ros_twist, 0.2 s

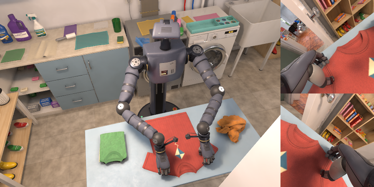R 707 -202 19, -1 0 -100, 100 -1 -1, 44, tips 15 17 125, 21 76 125, 4 76 125, -12 77 122, -27 79 109. L 710 46 21, 0 0 -100, -100 1 0, 44, tips 15 -17 124, 21 -77 126, 4 -77 125, -12 -77 122, -28 -79 109. Base. Camera 1116 -384 1237, -65 11 -75, 23 97 -6

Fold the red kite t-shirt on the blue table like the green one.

right_twist: {linear: {x: -0.004, y: 0.002, z: -0.018}, angular: {x: 0.00, y: 0.00, z: 0.00}}
right_gripper: {position: 0.044}
right_thumb: {thumb_x: 0.000, thumb_y: 0.000, thumb_z: 0.000}
right_index: {index_x: 0.000, index_y: 0.000, index_z: 0.000}
right_middle: {middle_x: 0.000, middle_y: 0.000, middle_z: 0.000}
right_ring: {ring_x: 0.000, ring_y: 0.000, ring_z: 0.000}
right_little: {little_x: 0.000, little_y: 0.000, little_z: 0.000}
left_twist: {linear: {x: 0.002, y: 0.000, z: -0.016}, angular: {x: 0.00, y: 0.00, z: 0.00}}
left_gripper: {position: 0.045}
left_thumb: {thumb_x: 0.000, thumb_y: 0.000, thumb_z: 0.000}
left_index: {index_x: 0.000, index_y: 0.000, index_z: 0.000}
left_middle: {middle_x: 0.000, middle_y: 0.000, middle_z: 0.000}
left_ring: {ring_x: 0.000, ring_y: 0.000, ring_z: 0.000}
left_little: {little_x: 0.000, little_y: 0.000, little_z: 0.000}
cmd_vel: {linear: {x: 0.000, y: 0.000}, angular: {z: 0.00}}
